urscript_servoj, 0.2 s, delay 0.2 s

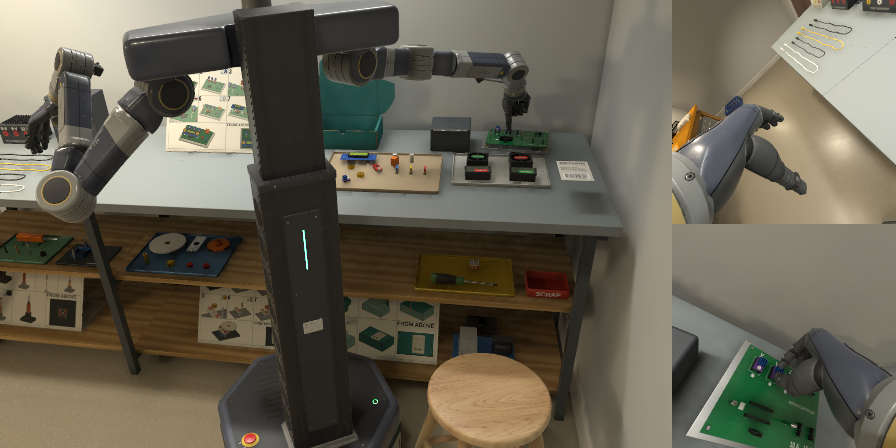R joints 60 76 85 29 -50 -58 -61, 308 -807 848, -6 1 -100, 76 -65 -5, 0, tips 15 36 124, 17 57 126, 7 45 63, -10 43 56, -22 42 51. L joints -73 -59 125 131 47 -113 45, 272 471 1026, 0 0 -100, -58 -82 0, 96, tips 15 12 123, 21 -106 124, 4 -106 125, -13 -107 122, -28 -104 102. Torso joints 564. Base. Camera -1222 242 1545, 83 -25 -50, -32 -95 -6
servoj([1.0552, 1.3232, 1.4914, 0.5004, -0.8789, -1.0172, -1.0582]) # right
rq_move(255) # right
set_thumb([0.015, 0.036, 0.124]) # right
set_index([0.017, 0.057, 0.126]) # right
set_middle([0.007, 0.045, 0.063]) # right
set_ring([-0.010, 0.043, 0.056]) # right
set_little([-0.022, 0.042, 0.051]) # right
servoj([-1.2730, -1.0324, 2.1788, 2.2814, 0.8267, -1.9701, 0.7816]) # left
rq_move(0) # left
set_thumb([0.015, 0.012, 0.123]) # left
set_index([0.021, -0.106, 0.124]) # left
set_middle([0.004, -0.106, 0.125]) # left
set_ring([-0.013, -0.107, 0.122]) # left
set_little([-0.028, -0.104, 0.102]) # left
set_torso([0.564])
set_base([0.000, 0.000, 0.0000])

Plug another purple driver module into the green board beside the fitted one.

servoj([1.0485, 1.3269, 1.4915, 0.5149, -0.8776, -1.0291, -1.0637]) # right
set_thumb([0.017, 0.053, 0.118]) # right
set_index([0.019, 0.040, 0.119]) # right
set_little([-0.022, 0.042, 0.050]) # right
servoj([-1.2743, -1.0339, 2.1797, 2.2805, 0.8275, -1.9706, 0.7821]) # left
set_base([0.000, 0.000, 0.0005])
